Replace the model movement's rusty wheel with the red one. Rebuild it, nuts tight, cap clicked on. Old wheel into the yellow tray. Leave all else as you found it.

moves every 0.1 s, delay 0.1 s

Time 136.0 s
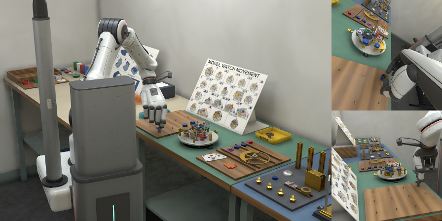C520 R491708776498600505528506404009t524545655i525588657m509562605r486557594l470555584e448587721

hold
hold
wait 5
Rt501505500i501495500
hold
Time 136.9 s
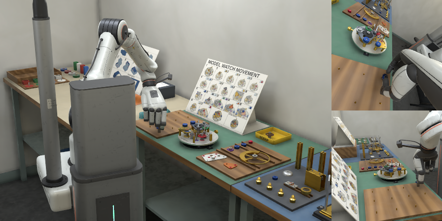C520 R491709776498600505528506404009t524545655i525588657m509562605r486557594l470555584e448587721

Ri500495500
Rt500503500i500495500
Ri500495500
Rt500503500i501495500
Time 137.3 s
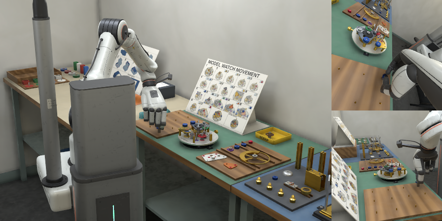C520 R491709776498600505528506404000t525551655i526581657m509562605r486557594l470555584e448587721

Rt500504500i501495500
Rt500504500i501494500
Rt500501499i500498499
Rt501505496i501495496m500500497r500501497l500501498
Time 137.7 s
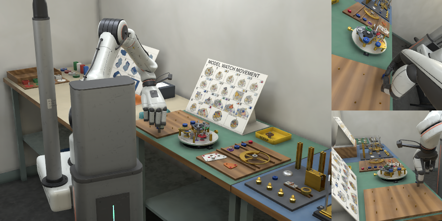C520 R491709776498600506528506404000t524552656i526578658m509562605r486557594l470555584e448587721

Rt501510494i501492494m500499495r500500496l501500496
Ri502491494r500500496l501501496
R500498499t501512495i502490495m500500495r500500496l501501496
R500497499m500500495r500500496l501501496
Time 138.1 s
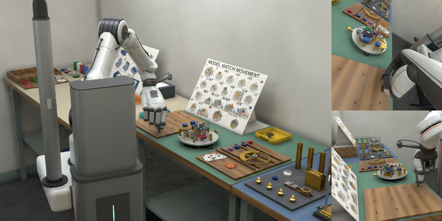C520 R491709776498600505528506404000t524552655i526577657m509561600r486557590l470556580e448587721

R499496499r500501496
R499496499t502511494m500500496r500501496l500501497
R500492499m500500496r500501496l500501497
R500485499
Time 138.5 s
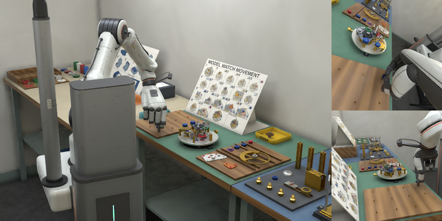C520 R491708776498600505528506404000t524553655i527578657m509562595r486558585l470558576e448586721

R503475497m500501496r499501496l500501497
R509467492
R519465483
R530470473m500501498r500502498l500501499
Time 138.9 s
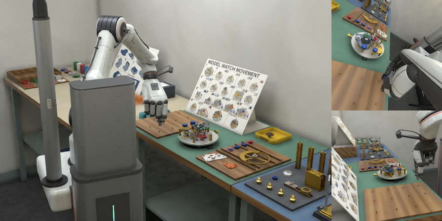C520 R494696774498600506528506404000t524553655i527578657m509563590r486558581l469559573e447581714

R537475467
R541478464
R541482464
R542487463
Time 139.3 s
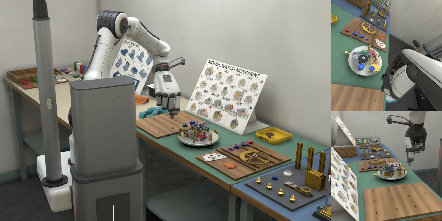C520 R511686760498600507528507404000t524553655i527578657m509564589r486560579l469560572e451576703

R542492463
R541495464
R533504471
R520517482
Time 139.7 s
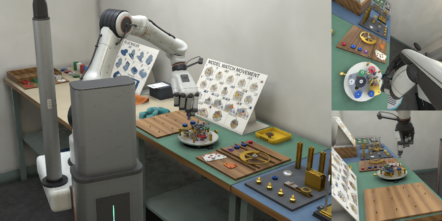C520 R529683744497600507528507404000t524553655i527578657m509564589r486560579l469560572e455575698

R509525492
R502523498
R499515499
R498506499
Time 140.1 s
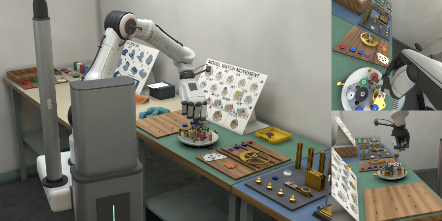C520 R533692741498600506528506404000t524553655i527578657m509564589r486560579l469560572e458577700

hold
R499499500
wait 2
R500500500
R500501500t503511494r499501500
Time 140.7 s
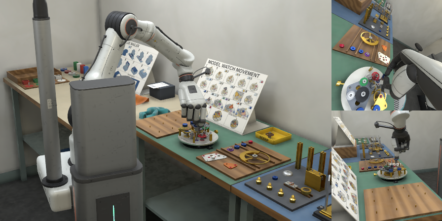C520 R532693741498600506528506404000t524553655i527578657m509564589r486560579l469560572e458578700

R499502499
R499502499
R499502499
R499502500
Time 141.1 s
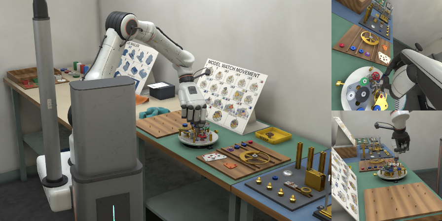C520 R533694741498600506528506404000t525552655i527578657m509564589r485561580l469560572e459578701

R499502500
R499501500
R499501499
R499502499
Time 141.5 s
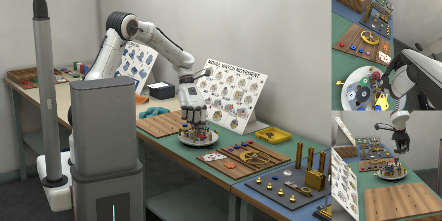C520 R533695741498600506528506404000t525552655i527578657m509564589r485561580l469560572e459578701

hold
hold
hold
R499502500
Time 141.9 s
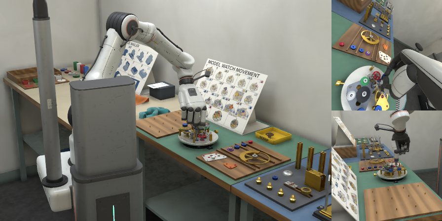C520 R533696741498600506528506404000t525552655i527578657m509564589r485561580l469560572e459578701

R499507500
R499512500499500500500
R498514500
R499513500
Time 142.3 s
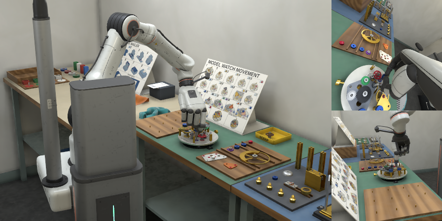C520 R532700741498600505528505404000t525552655i527578657m509564589r485561580l469560572e461580703

R499511500
hold
R500502500
hold
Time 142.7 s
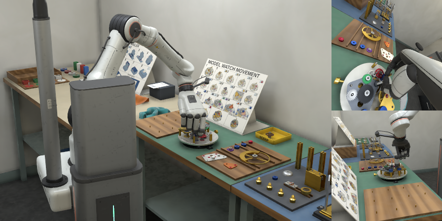C520 R532704741498600505528505404000t525552655i527578657m509564589r485561580l469560572e462581704

hold
Rt502509496i501492496
Rt500503499i500497499
Rt500499500i500501500
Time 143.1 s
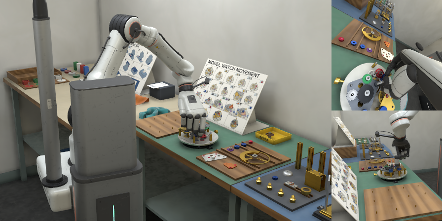C520 R532704741499600505528505404000t525552655i526578657m509564589r485561580l469560572e462581704

Rt500498500
Rt500497500i500503500
Rt500497500i500503500
Rt500495500i499507500m500499503r500499502l500499502
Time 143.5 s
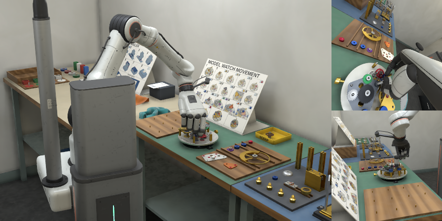C520 R533704741498600505528505404000t525550655i526580657m509564589r485561580l469560572e462581704

Rt500494499i499509499m500499508r500498506l500500504
Rt500496499m500497510r500498505l500498505
Ri499503500m500498510r500498509l502497508
Rm499500508l501498505
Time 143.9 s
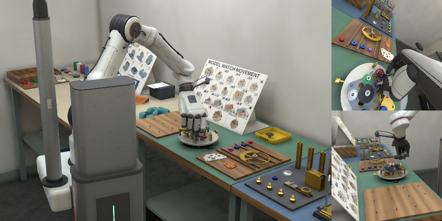C520 R532704741498600505528505404009t525545655i525589656m509561597r485559585l468558577e462581704

Rm499501506r500499507l501500504
Rr500500503l500500502
Rr500500503
R499498499l500499502
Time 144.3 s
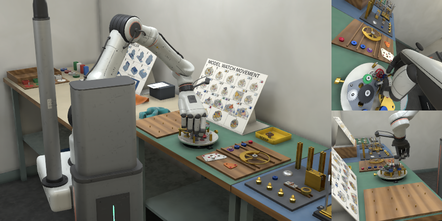C520 R532704741498600505528505404009t525544654i525589657m509561604r486557593l469557583e462581704

R499491499l501499501
R499482500m500501501l501499501
R499471500l501499501
R500466496500502500500
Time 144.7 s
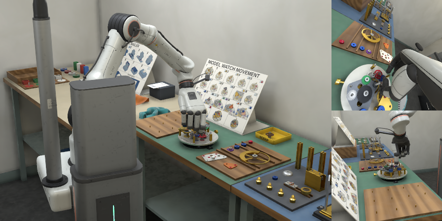C520 R532697741499600505528505404009t525545654i525589657m509562605r486557594l470555584e459579702

R506475481501508500500
R513490466502514500500
R516505455503518501500
R518515451503521500500
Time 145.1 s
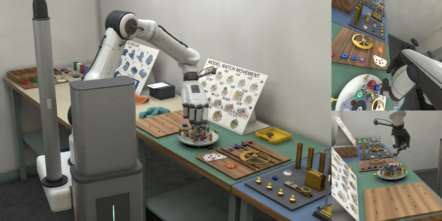C520 R537691729500600509510509401010t525544654i525589657m509562605r486557594l470555584e460576695

R518520450502521500500
R517521451502520500500
R515520455502519499500
R512519463502516499500
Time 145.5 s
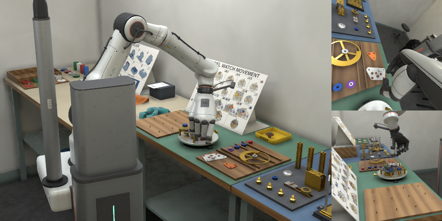C520 R545701708503599513479513403010t525545654i525589657m509562605r486557594l470555584e469578690

R507517479501509499500
R502516492
R499509499
R498502500499500500500
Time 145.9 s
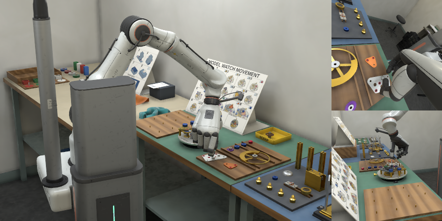C520 R547707702504599514471514405010t525545654i525589657m509562605r486557594l470555584e473580689

hold
hold
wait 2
R499499501
hold
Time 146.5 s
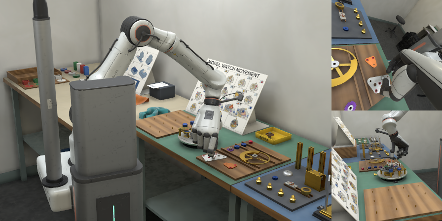C520 R547707702504599513471514405010t525545654i525589657m509562605r486557594l470555584e473581689

R498500501
hold
hold
hold
R499505500
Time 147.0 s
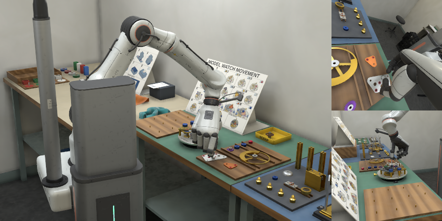C520 R547708702504599513471514405010t525545654i525589657m509562605r486557594l470555584e473581689

R499510500
R499513500501500500500
R498511500
R498507499
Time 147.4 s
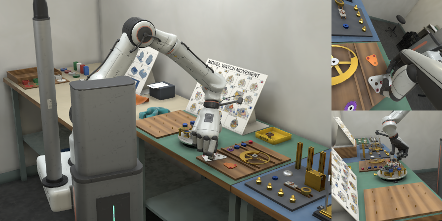C520 R547712703504599514471514405010t525545654i525589657m509562605r486557594l470555584e475582690

hold
R499499500
hold
Rt500503500i501497499
Rt500505500i501494499
